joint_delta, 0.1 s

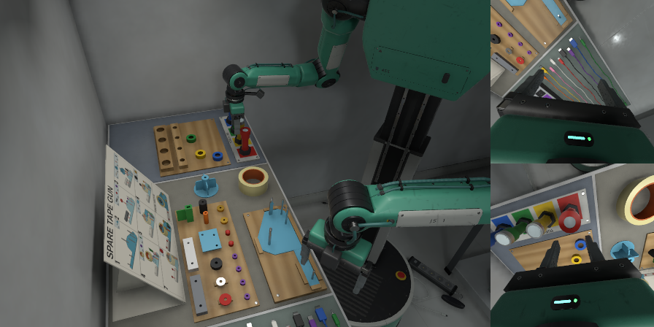R joints -30 12 44 118 29 -101 13, 194 -545 133, -1 0 -100, 70 71 -1, 52. L joints 72 15 -87 73 74 -83 59, 651 32 254, 0 0 -100, 0 100 0, 110. Torso joints 930. Base. Camera 1105 118 929, -62 -42 -66, -57 82 1

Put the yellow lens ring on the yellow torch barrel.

R525560467415516541423500 L500500500501500500500500 B500500500
